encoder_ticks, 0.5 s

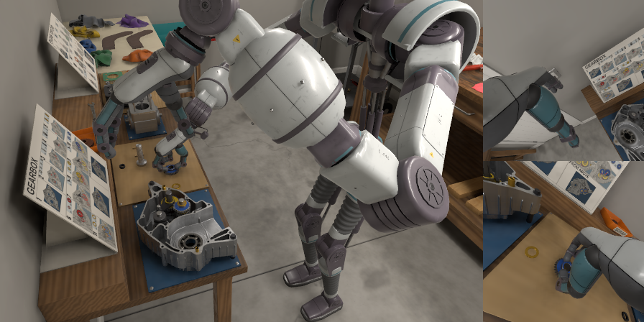R joints 41 50 -60 106 21 -61 60, 630 -223 13, 2 0 -100, 100 0 2, 11, tips 24 35 133, 26 79 135, 9 55 79. L joints 75 46 -36 101 54 -100 33, 730 302 522, 0 0 -100, -100 0 0, 119, tips 22 14 152, 30 -130 154, 6 -130 154. Torso joints 567. Base. Camera 773 870 895, -29 -74 -61, -94 35 3
2512,2614,1360,3258,2284,1358,2733,11,24,35,133,26,79,135,9,55,79,2905,2566,1638,3192,2667,912,2424,119,22,14,152,30,-130,154,6,-130,154,567,0,0,2048

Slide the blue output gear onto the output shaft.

2538,2633,1383,3310,2328,1305,2718,0,25,48,128,28,67,129,9,55,79,2905,2567,1638,3192,2667,912,2424,119,22,14,152,30,-130,154,6,-130,154,567,0,0,2048
